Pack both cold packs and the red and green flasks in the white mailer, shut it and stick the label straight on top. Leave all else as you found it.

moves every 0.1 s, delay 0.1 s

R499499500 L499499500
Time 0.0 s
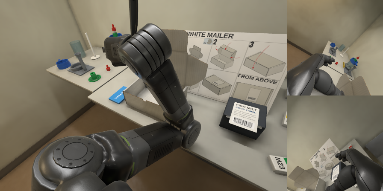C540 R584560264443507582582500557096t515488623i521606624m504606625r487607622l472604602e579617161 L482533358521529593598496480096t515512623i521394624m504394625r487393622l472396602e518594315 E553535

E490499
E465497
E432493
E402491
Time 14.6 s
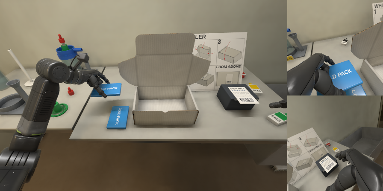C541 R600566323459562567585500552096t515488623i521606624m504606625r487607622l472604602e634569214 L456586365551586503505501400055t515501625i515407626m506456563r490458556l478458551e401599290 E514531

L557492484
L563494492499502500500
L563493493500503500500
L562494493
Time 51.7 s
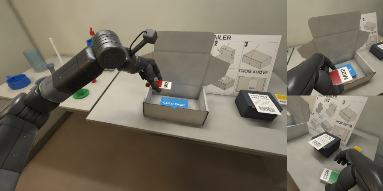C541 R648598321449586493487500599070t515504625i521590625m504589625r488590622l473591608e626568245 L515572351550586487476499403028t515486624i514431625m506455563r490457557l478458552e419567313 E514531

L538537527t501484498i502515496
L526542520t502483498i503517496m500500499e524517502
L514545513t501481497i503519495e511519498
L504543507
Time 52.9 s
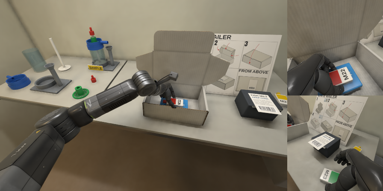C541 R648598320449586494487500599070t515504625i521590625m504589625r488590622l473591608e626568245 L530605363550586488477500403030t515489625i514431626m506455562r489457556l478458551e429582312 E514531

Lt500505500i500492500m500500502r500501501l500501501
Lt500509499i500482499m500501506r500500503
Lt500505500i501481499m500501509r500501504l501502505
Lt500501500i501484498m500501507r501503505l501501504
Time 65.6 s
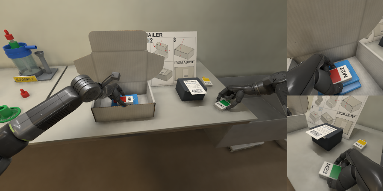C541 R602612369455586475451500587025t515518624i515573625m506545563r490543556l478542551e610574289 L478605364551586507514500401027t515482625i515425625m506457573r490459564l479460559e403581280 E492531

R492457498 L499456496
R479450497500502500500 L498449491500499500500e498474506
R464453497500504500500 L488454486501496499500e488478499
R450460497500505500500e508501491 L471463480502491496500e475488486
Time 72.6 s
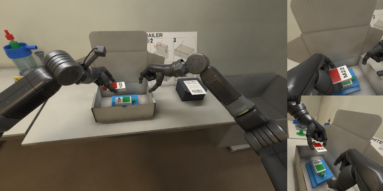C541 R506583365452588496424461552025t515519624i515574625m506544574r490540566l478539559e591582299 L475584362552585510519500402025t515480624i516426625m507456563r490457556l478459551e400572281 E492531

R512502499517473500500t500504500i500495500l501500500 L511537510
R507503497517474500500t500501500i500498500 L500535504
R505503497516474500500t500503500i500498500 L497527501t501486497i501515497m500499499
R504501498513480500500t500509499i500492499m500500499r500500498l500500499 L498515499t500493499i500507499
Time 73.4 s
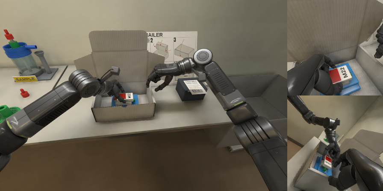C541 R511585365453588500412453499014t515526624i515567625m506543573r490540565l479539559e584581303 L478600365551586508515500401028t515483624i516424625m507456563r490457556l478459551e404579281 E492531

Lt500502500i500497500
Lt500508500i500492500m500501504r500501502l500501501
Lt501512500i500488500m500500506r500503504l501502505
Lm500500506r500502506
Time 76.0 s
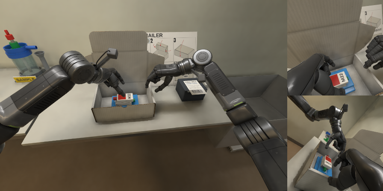C541 R511586365453588500412453499019t515523625i516571626m506543574r490540566l479539560e584582303 L479580360551585508515500401047t515496624i515411626m507456574r490459566l479461560e403569283 E492531

hold
L500499499
hold
hold
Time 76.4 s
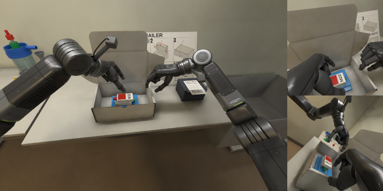C541 R511586365453588500412453499019t515523625i516571626m506543574r490540566l479539560e584582303 L480576359551586508515500401047t515496624i515411626m507456574r490459566l479461560e403568284 E492531

Li501499500m500500501
Lt500504500i502495500m499499511r499500503l500501501
Lt500510500i504489500m498491532r499499525l501503513
Lt500514499i505490500m498463547r496474551l499491537
Lt500512499i504489499m498441538r497445551l494460546
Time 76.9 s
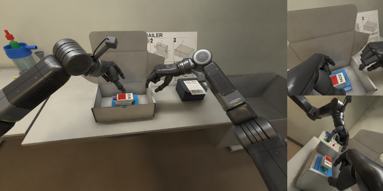C541 R511586365453588500412453499019t515523625i516571626m506543574r490540566l479539560e584582303 L480576359551586508515500401060t515503625i518402626m505453597r490461581l480464568e403568284 E492531

Lm499448518r498437529l491434527
Lt500503499m500472502l492444505
Lm500490499r501483498l499472494
Lr500494498l501492496
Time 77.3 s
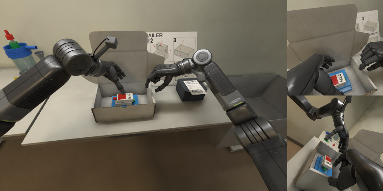C541 R511586365453588500412453499019t515523625i516571626m506543574r490540566l479539560e584582303 L480576359551586508515500401096t515512623i521395624m504396626r487397623l471400605e403568284 E492531

Lr500497499l501497498
Ll500498499
hold
hold
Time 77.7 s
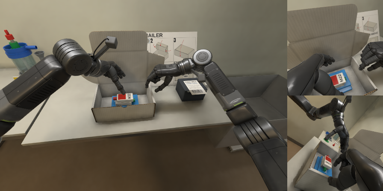C541 R511586365453588500412453499019t515523625i516571626m506543574r490540566l479539560e584582303 L480576359551586508515500401096t515512623i521395624m504394625r487393622l472395602e403568284 E492531

hold
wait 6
L500470500505499507500t500493502i500507501m500505500r500505500l500503502
L501441502509497514500t500490502i500509501m500508500r500508500l500505503e514455513
L503426502512496518500m500512500r500512500l500509504e520443514
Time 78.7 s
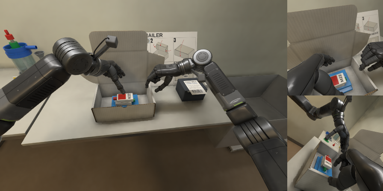C541 R511586364453588500412453499019t515523625i516571626m506543574r490540566l479539560e585581303 L480568359546588512516505401096t515509624i521399625m504397625r487396622l472397603e406559286 E492531

L503431503511496518500t500492500i500507500m500512500r500512500l500509504e523446510
L503432507512496518500t500490500i500510500m500512500r500512500l500508503e528448508
L502436513512496518500t500490500i500512500m500512500r500512500l501508503e529451504
L501455517510497515500t500489500i500512500m500511500r500511500l501510502
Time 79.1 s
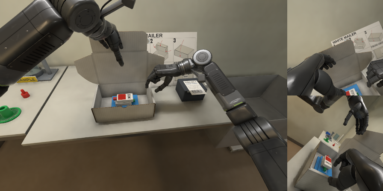C541 R511586365453588500412453499019t515523625i516571626m506543574r490540566l479539560e584582303 L480539363520593529518526405071t515497625i521411625m504412625r487411622l472408608e416537290 E492531

L500472521507498511500t500490500i500511500m500506500r500506500l500511501
L499485525506498509500t500490500i500505500m500505500r500505500l500510500
L498489529507498509500t500490500i500505500m500505500r500505500l500504500
L499491531507498509500t500492500i500505500m500505500r500505500l500504500
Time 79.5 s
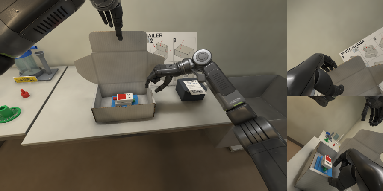C541 R511586365453588500412453499019t515523625i516571626m506543574r490540566l479539560e584582303 L479528373503592539515538409048t515484625i521422625m504421625r487420622l473421609e425530291 E492531

L499492529506498508500t500497500m500505500r500505500l500504500
L499495518504498505500t500501500i500502500m500502500r500505500
Lt500495499i500502500m500502500l500502500
L498498499502500500500t500498500m500502500
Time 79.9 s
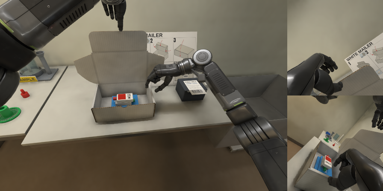C541 R511586365453588500412453499019t515523625i516571626m506543574r490540566l479539560e584581303 L478526384493589544513545412039t515480625i521426625m504426625r487427622l473425609e432528291 E492531

L498499498t500495499i500502500l500501500
Lt501490498i500506499m500504499
Lt500501500i500501500m500501500
hold
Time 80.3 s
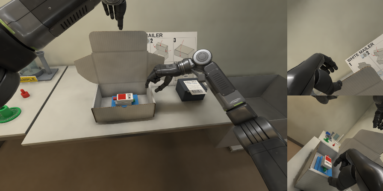C541 R511586365453588500412453499019t515523625i516571626m506543574r490540566l479539560e584582303 L478526384493589546513546412027t516472623i521431625m504429625r487428622l472426609e432528292 E492531

R499501499 L500502499t499504501i500499500m500501500r500502500l500502500
R499512499 L499515499t500497500i500502500m500501500
R499524498t500502500i500498500 L499529499t500499500i500502500m500502500r500502500e489515502
R499527499t500507499i500493499m500500499r500500499l500500499 L499533499t500495499i500502500r500502500l500503500
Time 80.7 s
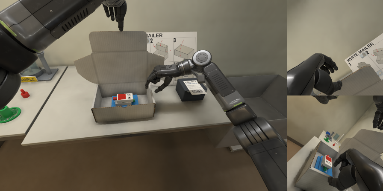C541 R511588365453588500412453499019t515523625i516571626m506543574r490540566l479539560e584583303 L479528384493589546513546412030t515475624i521430625m504430625r487430622l472427609e431530292 E492531

R499520499t500502500i500498500m499500500r500501500l501500500 L499526499t501485496i500507498m500505499r500502500
R499509499r500501500 L499514498t500498500i500501500m500501500
R500503498m500500501r500500501 Lt501492498i500505499m500503499
Lt499509502i500497501m500499500
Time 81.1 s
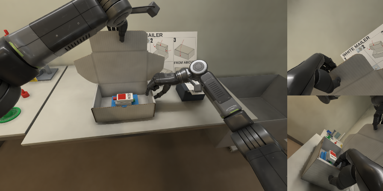C541 R510597364453588500412453499015t515526624i516568626m506543574r490541566l479539560e584587300 L479540384493589546513546412018t516467623i521435624m504433625r487432622l472430609e427536292 E492531

Rt500503500i499496500 Lt499503502i500500501m500502501r500503500l500503500
Rt500506500i500494500 Lt499502502i500501501m500503501r500505500l500505500
Ri500493500 Li500504500m500504500r500505500l500506500
Rt500505500i501493500 Lt500495500i500505500m500506500r500505500l500506500
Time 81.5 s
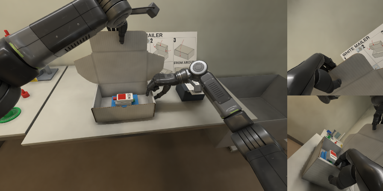C541 R511597364453588500412453499010t515529625i515564626m506543575r490540567l479539560e584587301 L478540384493589546513546412019t515470625i521435625m504435626r487436622l472434610e427536293 E492531

Rt500505500i501493500 Lt500495500i500505500m500505500r500505500l500506500
Rt500505500i501493500 Lt500495500i500504500m500505500r500505500l500506500
Rt500500499i501493500 Lt500495500i500505500m500506500r500505500l501506500
Rt501507498i501491497m500500499r500500499 Lt500500499i501505500m500505500r500505500l501501500
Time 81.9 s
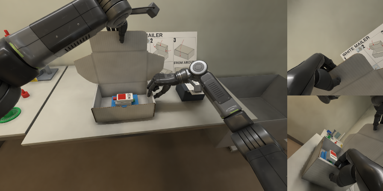C541 R511597364453588500412453499003t515533625i516558627m506543575r490540567l479539560e584587301 L478540384493589546513546412009t515465625i521441625m504441625r487442622l472440610e427536293 E492531

Rt502521492i503478490m500500497r500500497l500500498 Lt500500499i500505500m500505500r500505500
Rt504533486i506469483l500500497 Li500505500m500505500r500505500
Rt504536483i503468481m500500497r500500497 L500499499500500500500t500493498i500502499m500502499r500505500l500502499
Rm500500497r500500497l501500497 Lt502480493i499508496m500504497
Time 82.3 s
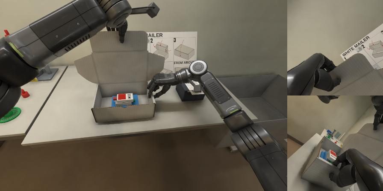C541 R511597364453588500412453499000t515534624i521554625m506543572r490540564l479539557e584587301 L479540384493589545513546412004t515466624i521447626m504448626r487447622l473441610e427536293 E492531

Rt507534484m500500497r500500497 Lt504469487i499514493m501506496r501505498l500502499
Rt508533484m500500497r500500497l501501498 Lt505467484i499515493m501507496r501507497
Ri506470482m500500497r500500497l500500498 Lm501508496
Lr501508496
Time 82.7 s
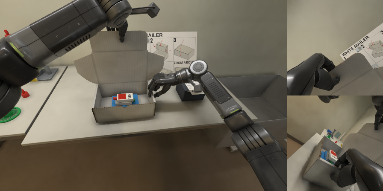C541 R511597364454589500411454499000t513535624i517554625m506544568r490540561l479540555e584587301 L479540384493589545513546412000t515462623i522448624m504448624r487448623l473442609e427536293 E492531

Rt509533484m500500497r500501497l500500498
Lr502508496
Rt510533484m500500497l500501498
hold
Ri506470483m500501498r499501499l500501499
hold
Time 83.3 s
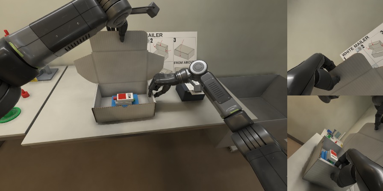C541 R511597364453589500411453499000t513535624i517554625m506545563r490542557l479541551e584587300 L479540384493589545513546412000t515461623i522449624m504448624r487448622l473442609e427536292 E492531

L498498498
Rt510533484i506470483r500501499l500501499
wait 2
R499501499
R499504499 L499498498502499500500
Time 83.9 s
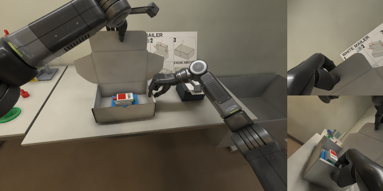C541 R511597364453588500412453499000t513535624i517554625m506545563r490542556l478542550e584587300 L478540384493589545513546412000t515461623i522449624m504448624r487448622l473442609e427536292 E492531

Rt511533484r500501500 L500499494511499501500
R499504499 L500501491520499503500
L500503489524500503500r502508496l501502500
L500504489525500503500
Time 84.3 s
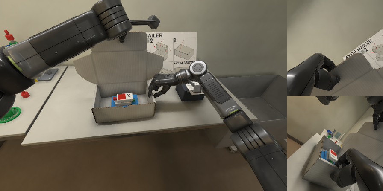C541 R511597365453588500412453499000t513536623i517554625m506545563r490543556l478542550e584587301 L479540382490577564511564424000t515462624i522448624m504449624r487448622l473442609e420541292 E492531

L501505489526500503500e486518498
L501506490526500504500
Rt512533484 L501508489526500504500
L501509489526499503500
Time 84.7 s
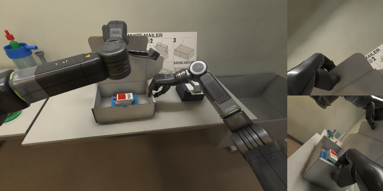C541 R511597365453588500412453499000t513536623i517554625m506545563r490543556l478542550e584587301 L479542378487549586506587452000t515462624i522448624m505449624r488448622l473442609e415549291 E492531

L501511489527499503500e499524500
L502512489527500503500e501523500
L502515489527500503500e504525501
L502518489525500503500e507526502
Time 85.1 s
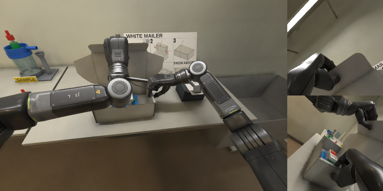C541 R511598365453588500412453498000t513536623i517554625m506545563r490543556l478542550e584587301 L480546374485514598502599486000t515462623i522449624m504449624r488448622l473442609e414558291 E492531

L502523489518500502500e507523501
L502528491509500501500t503476490i498511495m500506497r501507497e506520500
Rt513533483 L501528495500500499500t501492498i499504499m500502499r500502499l500500499e504515499
L501525499493500498500t500501500i500499500m500499500r500499500l500498500
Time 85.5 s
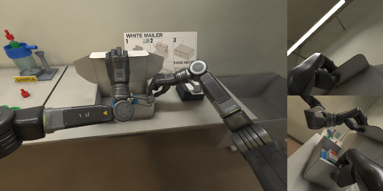C541 R511597365453588500412453499000t513536623i517555625m506545563r490543556l478542550e584587301 L480554371485499599499600501000t515461624i522448625m504448625r488448622l474444609e416566291 E492531

L500522501490500498500t500502500r500498500l499496501
L500520502490500498500t500500499i500501499m500502499r500501500l499499501
L500520503490500499500t500499500i500502499m500503499r500501499l500499500
L499520505489500499500t500501499i500500499m500502498r501499499l500496500
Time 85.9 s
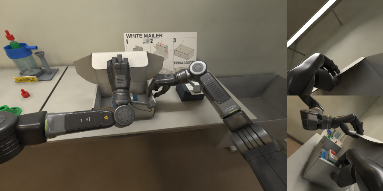C541 R511598365453588500412453498000t513536623i517555625m506545563r490543556l478542550e584587301 L480562371485510598501599490011t515467625i523443626m504440628r488443624l473441609e415569291 E492531

L499520507487500498500t500505499i500493499m501495498r500492499l500492500
L499520508486500498500t500499498i499498498m501504495r501495498l499496500e500500500
L498516510487500498500t500505500i499493499m501497497r500491498l499494500
Rt514533483 L497512511488500498500t500509501i498490500m500493497r500490499l500491500
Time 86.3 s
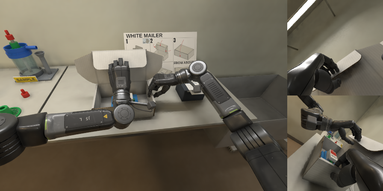C541 R510598365453588500412453498000t513536623i517555625m506545563r490543556l478542550e584587301 L480570374486527595504596473018t515470623i522438624m505436625r488436621l473435609e415569290 E492531

L498508507492500498500t500511501i499488501m500488498r499489500l500489500
L499501500i499492501m499489499l500492500
L501489483i500495500m499495501
R500503498 L502479466m500500502e490491498
